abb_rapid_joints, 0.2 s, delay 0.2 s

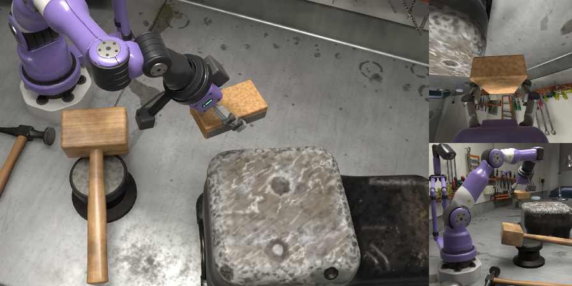R joints -10 31 62 -75 55 -5, 339 232 1133, 0 57 -82, -100 1 1, 61. Camera 733 -14 1732, -48 27 -83, 44 90 4
MoveAbsJ [-10.4,31.3,62.0,-75.1,54.5,-4.9], vmax, fine, tool0;
g_MoveTo 60.8;

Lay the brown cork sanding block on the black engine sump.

MoveAbsJ [-13.1,30.5,61.4,-56.3,53.7,-2.9], vmax, fine, tool0;
g_MoveTo 50.9;
